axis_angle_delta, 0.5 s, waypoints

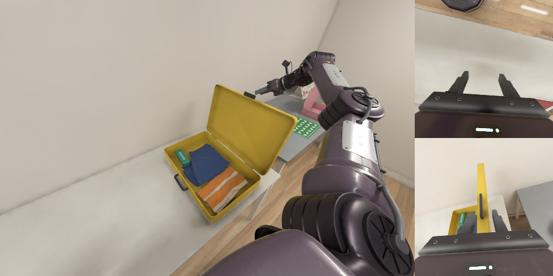R 563 -707 511, 81 17 -56, 2 -97 -26, 38. L 346 297 206, 26 4 -96, -14 99 0, 70. Base. Head -35 40. Camera 125 -51 806, 63 -44 -65, -57 -82 0

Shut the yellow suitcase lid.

right position: 0.2 -0.5 0.0; rotation: -0.75 -0.10 -0.65 0.2
left position: -0.1 0.0 0.0; rotation: -0.80 -0.60 0.04 0.1
base: 0.0 0.0 0.0
